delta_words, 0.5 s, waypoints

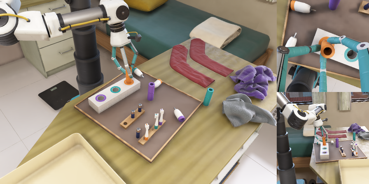R -20 601 789, 21 98 -7, -80 13 -58, 17, tips 0 -9 197, 26 3 201, -8 5 197. Camera 690, 3 67 74, 100 -4 0

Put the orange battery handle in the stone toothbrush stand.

R right 1 down 16 tipleft 1 close 15t499506498i482493495m508496497
